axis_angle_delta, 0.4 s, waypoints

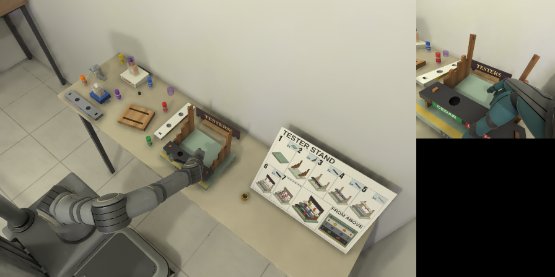R 517 -134 87, 1 48 -88, 100 1 2, 61, tips 13 -11 103, 13 89 104, 5 36 65. Base. Camera 63 -589 1171, 44 36 -83, 64 -77 0

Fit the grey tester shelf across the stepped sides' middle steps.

position: -0.2 1.8 1.0; rotation: -0.45 -0.23 0.87 4.3; gripper: 5.2; thumb: 0.0 0.7 0.2; index: 0.0 -0.5 0.1; middle: 0.1 0.0 -0.3
base: 0.0 0.0 0.0
